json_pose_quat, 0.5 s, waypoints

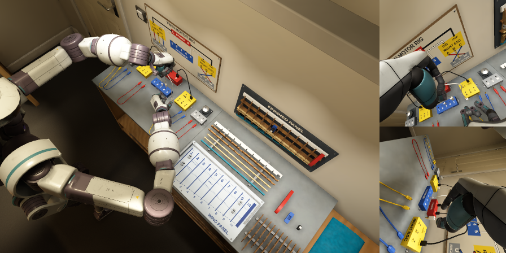R 743 -173 141, 74 11 -66, -1 99 14, 13, tips 21 34 153, 23 83 155, 8 54 93. L 786 -148 330, 0 0 -100, -100 -1 0, 0, tips 24 -50 134, 28 -65 136, 9 -56 79. Base. Camera 286 -821 1421, 30 31 -90, 70 -71 -1
{"right": {"position": [0.743, -0.173, 0.141], "rotation": [0.404, 0.023, 0.912, 0.069], "gripper": 0.013, "thumb": [0.021, 0.034, 0.153], "index": [0.023, 0.083, 0.155], "middle": [0.008, 0.054, 0.093]}, "left": {"position": [0.786, -0.148, 0.330], "rotation": [0.002, -0.709, 0.705, 0.001], "gripper": 0.000, "thumb": [0.024, -0.050, 0.134], "index": [0.028, -0.065, 0.136], "middle": [0.009, -0.056, 0.079]}, "base": [0.000, 0.000, 0.000]}

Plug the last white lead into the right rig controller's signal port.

{"right": {"position": [0.746, -0.172, 0.138], "rotation": [0.407, 0.032, 0.910, 0.069], "gripper": 0.014}, "left": {"position": [0.785, -0.148, 0.331], "rotation": [0.003, -0.708, 0.706, 0.001], "thumb": [0.026, -0.064, 0.126], "index": [0.030, -0.053, 0.128], "middle": [0.009, -0.055, 0.080]}}
